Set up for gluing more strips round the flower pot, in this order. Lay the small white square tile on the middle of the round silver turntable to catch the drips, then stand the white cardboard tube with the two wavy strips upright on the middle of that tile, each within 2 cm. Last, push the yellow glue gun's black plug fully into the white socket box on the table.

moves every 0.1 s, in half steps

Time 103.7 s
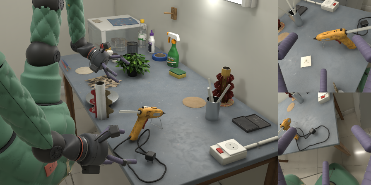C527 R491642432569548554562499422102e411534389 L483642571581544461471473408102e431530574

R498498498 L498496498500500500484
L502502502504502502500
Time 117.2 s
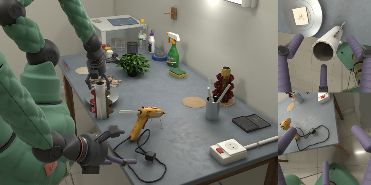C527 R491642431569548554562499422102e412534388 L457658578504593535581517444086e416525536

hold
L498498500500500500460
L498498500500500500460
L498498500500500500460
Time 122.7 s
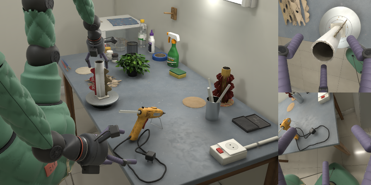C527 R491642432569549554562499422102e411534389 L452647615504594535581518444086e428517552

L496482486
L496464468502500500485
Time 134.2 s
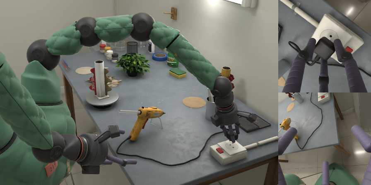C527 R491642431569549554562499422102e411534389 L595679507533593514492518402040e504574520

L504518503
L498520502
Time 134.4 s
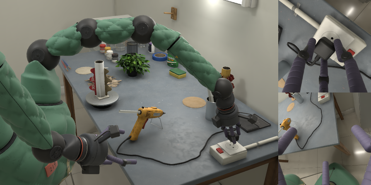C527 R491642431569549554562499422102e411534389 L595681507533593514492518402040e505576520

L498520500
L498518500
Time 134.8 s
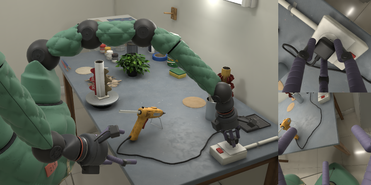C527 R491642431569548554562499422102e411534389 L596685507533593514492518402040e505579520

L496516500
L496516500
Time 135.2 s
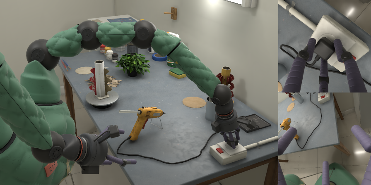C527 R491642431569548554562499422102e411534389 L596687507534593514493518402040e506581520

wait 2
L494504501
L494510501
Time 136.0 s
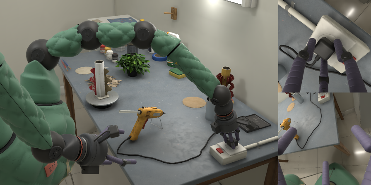C527 R491642431569548554562499422102e411534389 L595687507534593514492518402040e506581520

L488532499499500506500
L488534499
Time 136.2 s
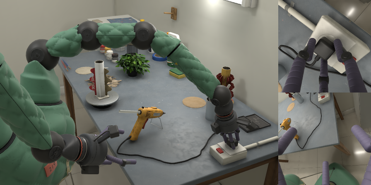C527 R491642431569548554562499422102e411534389 L596688507534593515492518402040e506582519

L486538500
L484542500499502506500
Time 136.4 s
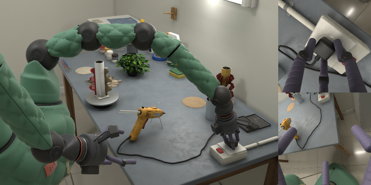C527 R491642431569548554562499422102e411534389 L596689507533593514493518402040e506582519

L484540500
L482544500501502508500
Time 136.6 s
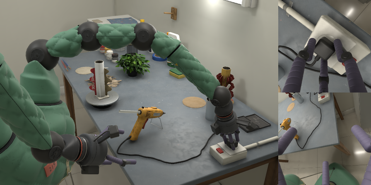C527 R490642431569548554562499422102e411534389 L596689507534593514493517402039e506582520

L482550498501502510500
L480554498
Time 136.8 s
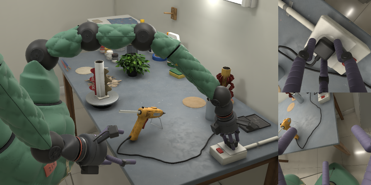C527 R490642431569548554562499422102e411534389 L596689507533593514493517402039e506583520

L480560498
L502500502500500500500
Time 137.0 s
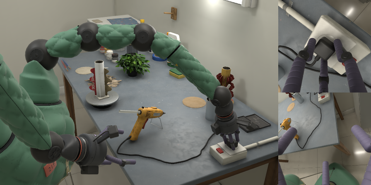C527 R490642431569548554562499422102e411534389 L596689507533593514493517402039e506583519

hold
hold
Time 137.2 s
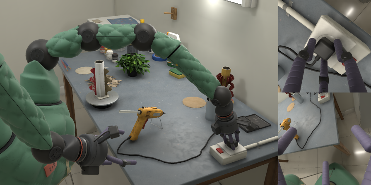C527 R491642431569548554562499422102e411534389 L596689507533593514493517402039e506583520

hold
hold
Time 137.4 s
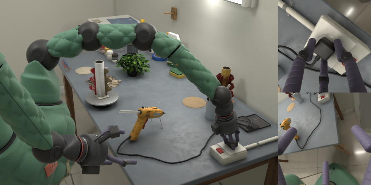C527 R491642431569548554563499422102e411534389 L596689507533593514493517402039e506582520

hold
L498496500
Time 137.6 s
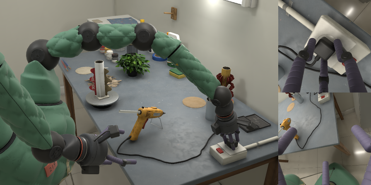C527 R491642431569548554562499422102e411534389 L596689507533593514493517402039e506582520

hold
hold
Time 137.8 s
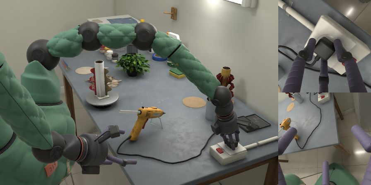C527 R491642431569548554562499422102e411534389 L596689507533593514493517402039e506582520

hold
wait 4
L498496500500500500520
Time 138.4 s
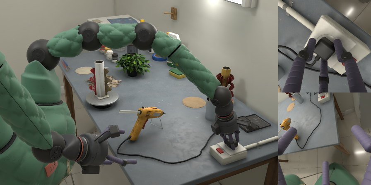C527 R491642431569548554562499422102e411534389 L596689507533593514493517402039e506582520

hold
L500498502
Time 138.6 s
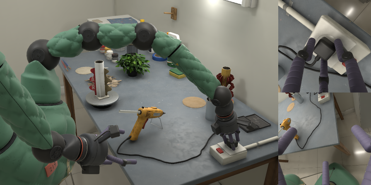C527 R491642431569548554562499422102e411534389 L596689507533593514493517402042e506582520

L500500502
hold
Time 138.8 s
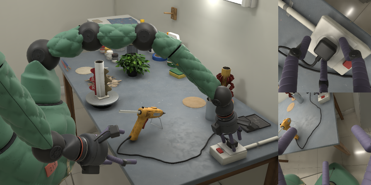C527 R491642431569548554562499422102e411534389 L596689507533593514493517402060e506582520

hold
hold
L494484499
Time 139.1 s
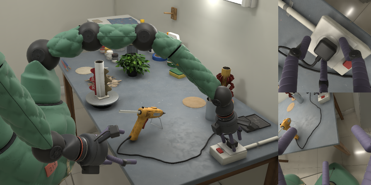C527 R491642431569548554562499422102e411534389 L596689508533593514493517402060e506582520

L490466497500500500540
L475436497500500498540
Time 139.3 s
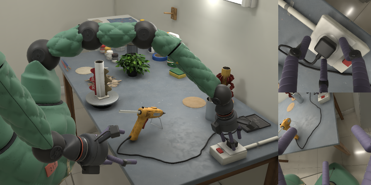C527 R491642431569549554562499422102e411534389 L595687507533593514493517402060e506581520

L458412499500500498540
L436404504500500498540
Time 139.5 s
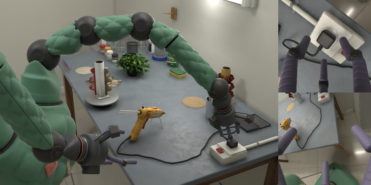C527 R491642431569548554563499422102e411534389 L592679507534593514493517402067e504573521

L422406507502500498540
L424424507
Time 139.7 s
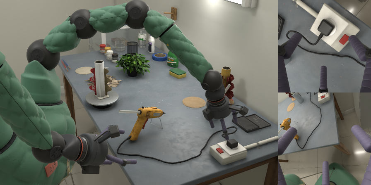C527 R491642431569548554563499422102e411534389 L585671508535593514493518402100e499564523

L438442507
L458464505
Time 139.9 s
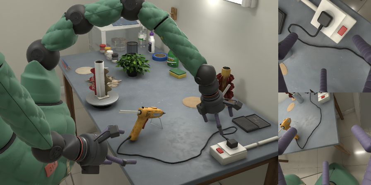C527 R491642431569548554563499422102e411534389 L580666508535592514493518402102e495557525

hold
hold
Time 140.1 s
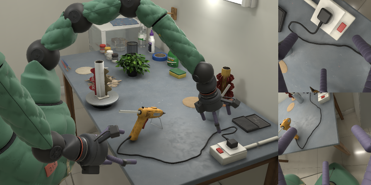C527 R491642431569548554563499422102e411534389 L579665509535593515493518402102e494554526

hold
hold
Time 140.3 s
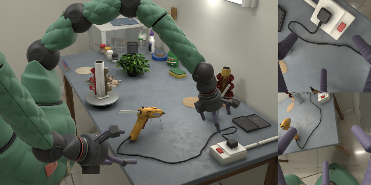C527 R491642431569548554563499422102e411534389 L579665509535593515493518402102e494554526

hold
hold
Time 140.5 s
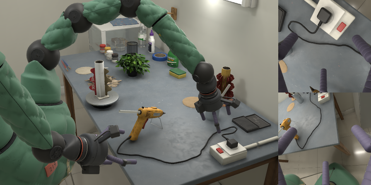C527 R491642431569548554563499422102e411534389 L579665509535593515493518402102e494554526

hold
hold
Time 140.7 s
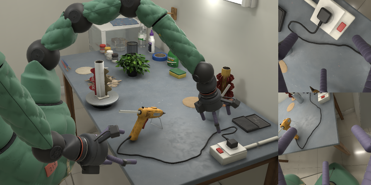C527 R491642431569548554563499422102e411534389 L579665509534593515493518402102e494554526

hold
hold
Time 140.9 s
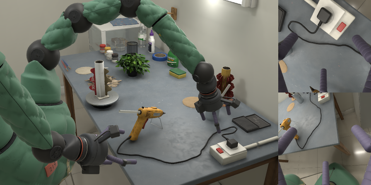C527 R491642431569548554563499422102e411534389 L579665509534593515493518402102e494554526

done
